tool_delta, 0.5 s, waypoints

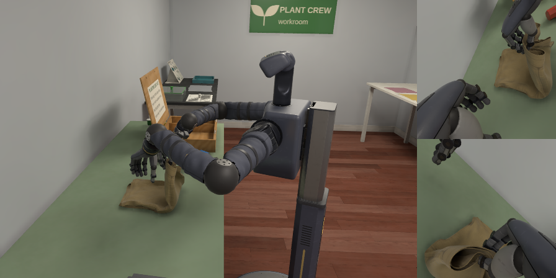R -173 598 1336, 3 100 0, -100 3 -8, 1, tips 16 41 123, 19 58 126, 3 56 126, -13 49 122, -28 50 109. L -217 546 1128, 0 100 0, 62 0 -79, 51, tips 15 -14 125, 21 -80 126, 4 -80 125, -12 -81 122, -28 -83 110. Base. Camera 1588, 1 33 94, 100 -2 0

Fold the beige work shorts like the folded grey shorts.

R489498500500500503499t502521491i500483493m501492496r500500500l500501500 L505489499500500503501t500500500i500500500m500500500r500501500l500500500 B500500520
